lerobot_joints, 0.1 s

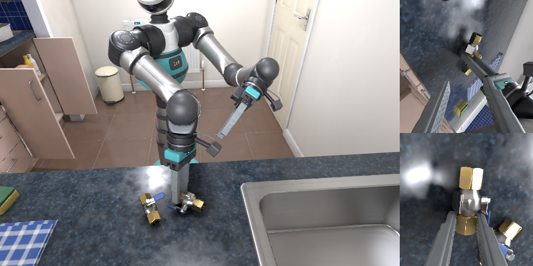R joints 59 -8 42 84 -53 -108 115, 472 -379 31, 10 -23 -97, 21 -95 25, 26. L joints 58 -6 -32 70 -108 80 80, 473 -202 125, -1 -86 -51, 55 -44 71, 45. Torso joints 221. Camera 774 -629 523, -53 59 -61, 75 66 -2
{"right_j1.pos": 59.5, "right_j2.pos": -8.1, "right_j3.pos": 42.2, "right_j4.pos": 84.4, "right_j5.pos": -52.7, "right_j6.pos": -108.4, "right_j7.pos": 114.8, "right_grip.pos": 32, "left_j1.pos": 58.4, "left_j2.pos": -6.2, "left_j3.pos": -31.8, "left_j4.pos": 69.7, "left_j5.pos": -108.2, "left_j6.pos": 80.0, "left_j7.pos": 80.5, "left_grip.pos": 57, "t1.pos": 220.8}

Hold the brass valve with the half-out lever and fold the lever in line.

{"right_j1.pos": 59.4, "right_j2.pos": -10.7, "right_j3.pos": 39.0, "right_j4.pos": 88.7, "right_j5.pos": -53.5, "right_j6.pos": -109.4, "right_j7.pos": 111.4, "right_grip.pos": 0, "left_j1.pos": 58.1, "left_j2.pos": -5.8, "left_j3.pos": -31.8, "left_j4.pos": 70.6, "left_j5.pos": -109.1, "left_j6.pos": 79.8, "left_j7.pos": 83.2, "left_grip.pos": 60, "t1.pos": 220.9}
